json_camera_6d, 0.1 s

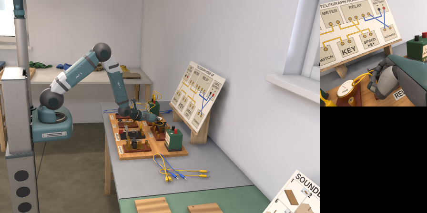R -36 84 1777, 28 26 92, 92 19 -33, 0, tips 18 39 105, 20 51 107, 7 45 62. Base. Camera 755, 7 -94 -33
{"arm": {"position": [-0.036, 0.084, 1.777], "rotation": [0.261, -0.947, 0.186, 0.923, 0.189, -0.334], "gripper": 0.000, "thumb": [0.018, 0.039, 0.105], "index": [0.020, 0.051, 0.107], "middle": [0.007, 0.045, 0.062]}, "base": [0.000, 0.000, 0.000]}

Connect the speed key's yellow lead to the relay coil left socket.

{"arm": {"position": [-0.036, 0.082, 1.776], "rotation": [0.260, -0.948, 0.183, 0.924, 0.189, -0.333], "gripper": 0.000, "thumb": [0.021, 0.062, 0.089], "index": [0.024, 0.030, 0.090], "middle": [0.007, 0.045, 0.063]}, "base": [0.000, 0.000, 0.000]}
